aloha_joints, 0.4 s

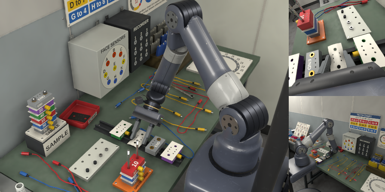R joints 22 58 100 52 56 24, 425 9 27, 0 70 -71, 100 1 1, 42. Torso joints 516. Base. Camera -93 826 943, 42 -69 -59, -85 -52 1
[0.386, 1.016, 1.739, 0.905, 0.978, 0.425, 0.39, 0.516, 0.000, 0.000, 0.000]

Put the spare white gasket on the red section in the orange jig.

[0.387, 0.867, 1.774, 0.849, 1.054, 0.529, 0.36, 0.516, 0.000, 0.000, 0.000]
